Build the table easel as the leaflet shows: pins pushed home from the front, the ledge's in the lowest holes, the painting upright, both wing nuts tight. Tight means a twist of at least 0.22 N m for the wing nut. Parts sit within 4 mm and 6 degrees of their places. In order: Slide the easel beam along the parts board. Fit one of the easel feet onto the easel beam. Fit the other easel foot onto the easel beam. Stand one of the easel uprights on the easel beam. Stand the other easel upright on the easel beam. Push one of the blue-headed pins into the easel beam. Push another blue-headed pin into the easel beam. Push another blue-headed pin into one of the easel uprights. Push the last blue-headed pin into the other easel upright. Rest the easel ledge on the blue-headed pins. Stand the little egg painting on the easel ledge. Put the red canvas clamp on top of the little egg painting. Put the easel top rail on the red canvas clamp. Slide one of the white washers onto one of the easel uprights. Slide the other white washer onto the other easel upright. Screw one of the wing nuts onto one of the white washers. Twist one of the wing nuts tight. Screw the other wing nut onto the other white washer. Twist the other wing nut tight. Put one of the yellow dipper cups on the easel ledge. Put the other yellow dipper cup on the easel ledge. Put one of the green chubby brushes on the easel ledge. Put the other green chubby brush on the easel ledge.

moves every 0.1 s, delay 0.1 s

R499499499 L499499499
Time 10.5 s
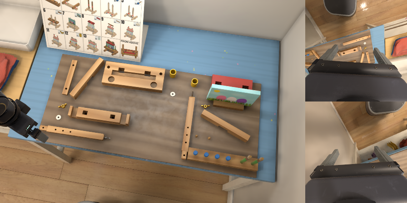C570 R556742220500600500415500552110e503653171 L410711303500600500414500552110e357651245

R499497499 L499497499
R499490499e500491500 L499490499e500491500
R499481499e500482500 L499482499e500482500
R499474499e500476500 L499475499e500476500
R499473499e499477499 L499473499e500477500
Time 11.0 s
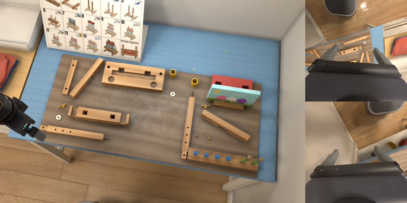C570 R556736220500600500415500552110e503650171 L409706303500600500414500552110e357647245

R500474500e499477500 L500473500e500478500
R500477500e500478500 L499477499e500478500
R499481500e501479501 L499482499e500478500
R499488499e502482501 L499488499e500482500
hold
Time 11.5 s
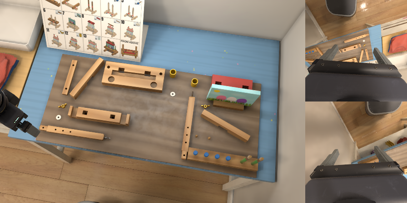C570 R556725221500600500415500552110e503638171 L410694303500600500414500552110e357636245

hold
hold
hold
R499498499
B502498502
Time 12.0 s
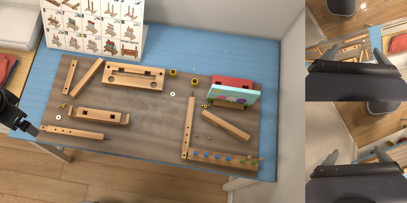C570 R556725220500600500415500552110e503636171 L410694303500600500414500552110e357633245

B509492510
B519484521
B529476531
B538470540
B546464548
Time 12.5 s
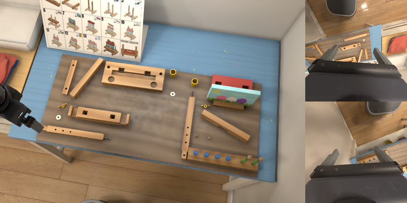C570 R564724233500600500411500546110e512636178 L412694306500600500411500546110e363633245

B549462552
B551460554
B552460555
B549462552
B544465547
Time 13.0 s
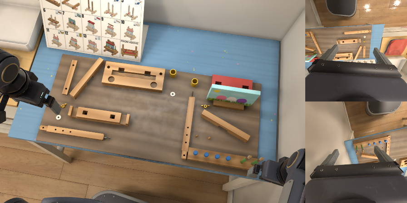C570 R584725274500600500404500528110e543636209 L422694317500600500404500528110e383633247

B537470540
B529477531
B519484521
B509492510
hold
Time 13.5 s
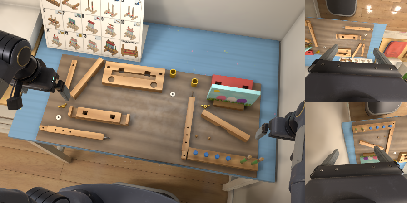C570 R592725300500600500401500517110e560636234 L426694324500600500401500517110e398633250

hold
hold
hold
hold
hold
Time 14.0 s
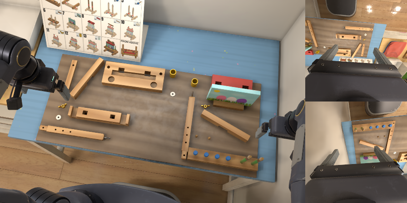C570 R592725300500600500401500517110e561636235 L426694324500600500401500517110e398633250

hold
L502510501500507500460
L505521503500514500460
L507529504500518500460
L508531504500519500500
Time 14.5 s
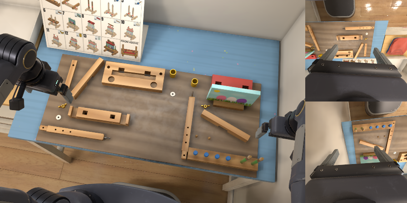C570 R592724300500600500401500517110e561636235 L427699325500600500404500529107e399633252

L509534505500520500460
L509534505501520500466
L509535505501520500500
L509535505500521499500
L509534505500521499500
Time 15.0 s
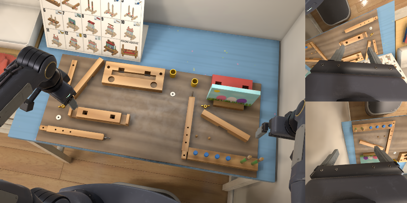C570 R592724300500600500401500517110e561636235 L431716328499600500419500558070e401633259

L508535505500520500500
L508535505501520500500
L508534505501520500500
L509534505500520500500
L509534505500520500500
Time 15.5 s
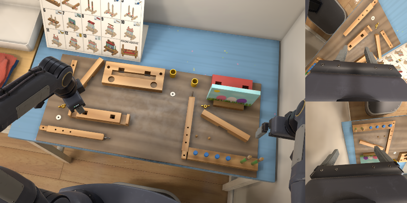C570 R592724300500600500401500517110e561636235 L437736331500600500449500586052e404635272

L508534505500520499500
L508535505501520499500
L508535505501520500500
L509535505501521500500
L509535506500521500500
